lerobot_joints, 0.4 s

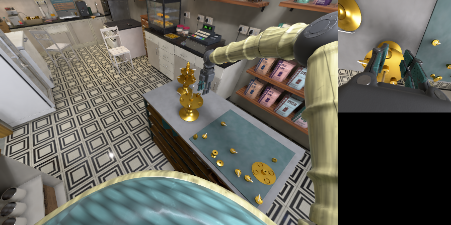R joints 115 -2 38 68 140 59 79, 884 87 1082, 1 0 -100, -60 -80 0, 41. Torso joints 795. Base. Camera 123 31 1642, 62 26 -74, 39 -92 0
{"j1.pos": 115.0, "j2.pos": -1.7, "j3.pos": 37.7, "j4.pos": 68.1, "j5.pos": 140.3, "j6.pos": 58.8, "j7.pos": 79.4, "grip.pos": 36, "t1.pos": 795.1, "forward.pos": 0.0, "left.pos": 0.0, "turn_left.pos": 0.0}

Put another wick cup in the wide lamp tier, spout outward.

{"j1.pos": 117.6, "j2.pos": 2.7, "j3.pos": 32.6, "j4.pos": 77.7, "j5.pos": 140.7, "j6.pos": 51.8, "j7.pos": 106.1, "grip.pos": 42, "t1.pos": 795.5, "forward.pos": 0.0, "left.pos": 0.0, "turn_left.pos": 0.0}
